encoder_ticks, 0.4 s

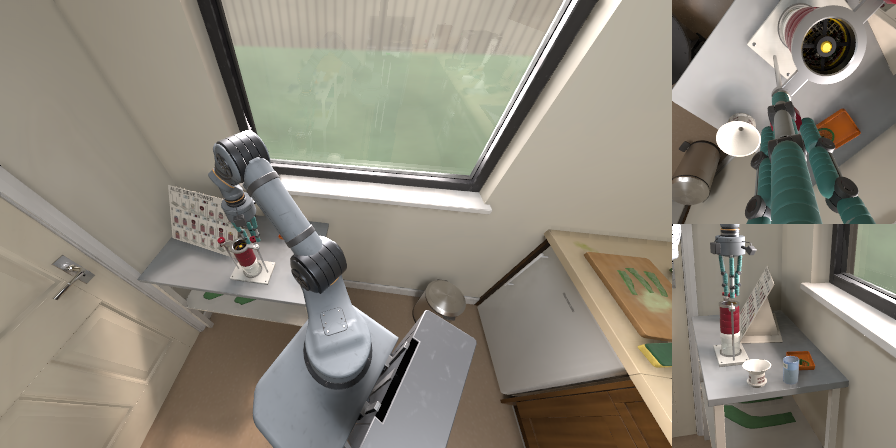R joints 37 -30 42 95 -13 51 -134, 586 -142 283, 0 0 -100, 92 39 0, 27. Torso joints 937. Base. Camera -13 107 989, 40 -54 -75, -80 -60 0
2466,1710,2526,3126,1901,2623,527,27,937,0,0,2048

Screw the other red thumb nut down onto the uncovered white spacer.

2468,1707,2544,3131,1911,2596,530,18,937,0,0,2048
